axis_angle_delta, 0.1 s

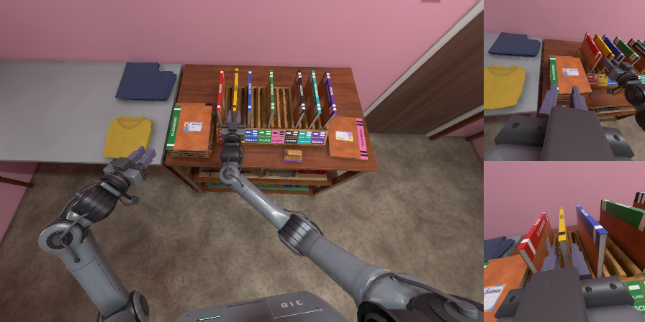R 675 -40 157, 98 -17 -14, -17 -99 0, 28. L 495 273 255, 83 -34 -44, -37 -93 1, 28. Base. Camera 215 -8 789, 36 -5 -93, -14 -99 0

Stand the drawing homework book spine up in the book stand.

right position: -0.4 0.1 0.0; rotation: -0.60 -0.79 -0.08 0.2
left position: 0.0 0.0 0.0
base: 0.0 0.0 0.0
